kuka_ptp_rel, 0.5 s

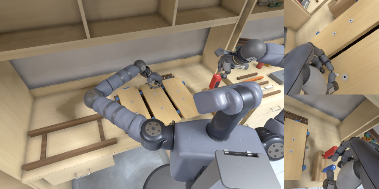R joints 146 35 -87 116 -70 95 -98, 359 -81 1135, 0 0 -100, 100 0 0, 10, tips 18 29 106, 18 65 108, 6 43 74, -10 40 66, -22 39 59. L joints 95 65 -88 108 108 -61 -24, 497 215 885, 1 0 -100, -43 90 0, 0, tips 17 -35 107, 19 -54 109, 6 -44 69, -10 -41 61, -21 -40 55. Torso joints 533. Base. Camera -271 243 1624, 69 5 -72, 8 -100 1

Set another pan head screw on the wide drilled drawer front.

R: PTP_REL {A1 0.06, A2 -0.01, A3 0.04, A4 0.04, A5 0.05, A6 0.02, A7 0.06}
R: GRIP(10.0)
L: PTP_REL {A1 -2.69, A2 0.51, A3 -0.60, A4 0.69, A5 -1.04, A6 2.09, A7 -1.64}
L: GRIP(0.4)
